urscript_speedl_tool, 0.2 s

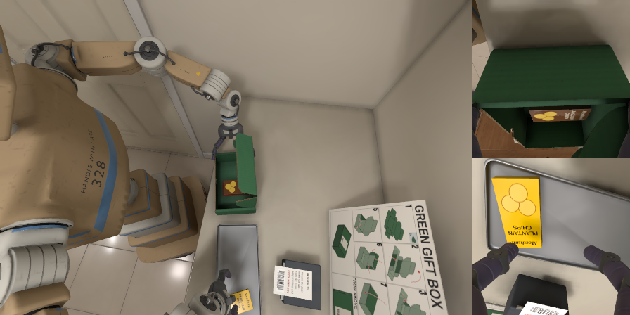R -44 741 -105, 22 97 6, -23 -1 97, 69, tips 0 -43 146, 0 42 147. L -44 765 351, 2 87 -50, 100 0 5, 126, tips 0 80 142, 0 -77 144. Base. Camera 1670, -4 91 41, 100 4 0

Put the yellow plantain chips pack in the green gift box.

speedl(in_tool([0.034, -0.144, 0.069, -0.04, 0.21, -0.16]), a=5) # right
rq_move(115) # right
set_thumb([0.000, 0.000, 0.000]) # right
set_index([0.000, 0.000, 0.000]) # right
speedl(in_tool([0.000, 0.000, 0.000, 0.00, 0.00, 0.00]), a=5) # left
rq_move(0) # left
set_thumb([0.000, -0.007, 0.001]) # left
set_index([0.000, 0.016, 0.005]) # left
set_base([0.000, 0.000, 0.00])
